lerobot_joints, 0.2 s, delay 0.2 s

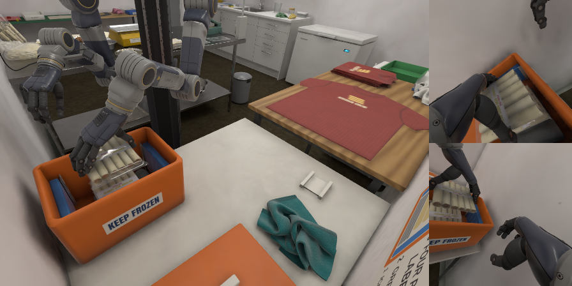R joints 38 -5 -34 131 1 -73 -4, 438 -204 252, 30 0 -96, 96 -1 30, 46, tips 15 17 124, 24 77 125, 6 77 125, -10 40 66, -22 39 59. L joints -16 40 -2 76 20 -84 -28, 560 -16 212, -1 1 -100, -64 77 1, 96, tips 15 22 118, 21 -115 119, 4 -114 121, -13 -115 117, -28 -105 102. Torso joints 697. Base. Camera 977 235 597, -78 5 -62, 2 100 5
{"right_j1.pos": 37.8, "right_j2.pos": -4.7, "right_j3.pos": -34.1, "right_j4.pos": 131.3, "right_j5.pos": 1.3, "right_j6.pos": -73.2, "right_j7.pos": -4.5, "right_grip.pos": 47, "right_thumb_x.pos": 15.2, "right_thumb_y.pos": 16.5, "right_thumb_z.pos": 124.3, "right_index_x.pos": 23.8, "right_index_y.pos": 77.2, "right_index_z.pos": 125.3, "right_middle_x.pos": 6.4, "right_middle_y.pos": 77.0, "right_middle_z.pos": 125.2, "right_ring_x.pos": -10.0, "right_ring_y.pos": 40.0, "right_ring_z.pos": 66.1, "right_little_x.pos": -21.7, "right_little_y.pos": 39.5, "right_little_z.pos": 59.0, "left_j1.pos": -15.8, "left_j2.pos": 39.6, "left_j3.pos": -2.4, "left_j4.pos": 76.2, "left_j5.pos": 20.0, "left_j6.pos": -83.9, "left_j7.pos": -28.5, "left_grip.pos": 100, "left_thumb_x.pos": 14.8, "left_thumb_y.pos": 21.8, "left_thumb_z.pos": 117.9, "left_index_x.pos": 21.4, "left_index_y.pos": -115.5, "left_index_z.pos": 118.9, "left_middle_x.pos": 3.7, "left_middle_y.pos": -114.4, "left_middle_z.pos": 121.0, "left_ring_x.pos": -12.7, "left_ring_y.pos": -115.1, "left_ring_z.pos": 117.2, "left_little_x.pos": -27.9, "left_little_y.pos": -104.6, "left_little_z.pos": 102.1, "t1.pos": 697.0, "forward.pos": 0.0, "left.pos": 0.0, "turn_left.pos": 0.0}

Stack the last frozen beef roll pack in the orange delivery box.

{"right_j1.pos": 37.8, "right_j2.pos": -4.8, "right_j3.pos": -34.1, "right_j4.pos": 131.3, "right_j5.pos": 1.3, "right_j6.pos": -73.2, "right_j7.pos": -4.5, "right_grip.pos": 47, "right_thumb_x.pos": 15.1, "right_thumb_y.pos": 16.2, "right_thumb_z.pos": 124.5, "right_index_x.pos": 23.6, "right_index_y.pos": 77.4, "right_index_z.pos": 125.1, "right_middle_x.pos": 6.5, "right_middle_y.pos": 77.5, "right_middle_z.pos": 125.4, "right_ring_x.pos": -10.0, "right_ring_y.pos": 40.2, "right_ring_z.pos": 65.6, "right_little_x.pos": -21.3, "right_little_y.pos": 39.7, "right_little_z.pos": 58.3, "left_j1.pos": -15.7, "left_j2.pos": 39.5, "left_j3.pos": -2.3, "left_j4.pos": 76.2, "left_j5.pos": 20.1, "left_j6.pos": -83.9, "left_j7.pos": -28.6, "left_grip.pos": 100, "left_thumb_x.pos": 11.7, "left_thumb_y.pos": 7.6, "left_thumb_z.pos": 121.9, "left_index_x.pos": 22.4, "left_index_y.pos": -107.5, "left_index_z.pos": 122.0, "left_middle_x.pos": 3.9, "left_middle_y.pos": -106.8, "left_middle_z.pos": 122.6, "left_ring_x.pos": -12.6, "left_ring_y.pos": -107.3, "left_ring_z.pos": 120.1, "left_little_x.pos": -28.0, "left_little_y.pos": -104.3, "left_little_z.pos": 102.5, "t1.pos": 697.0, "forward.pos": 0.0, "left.pos": 0.0, "turn_left.pos": 0.0}
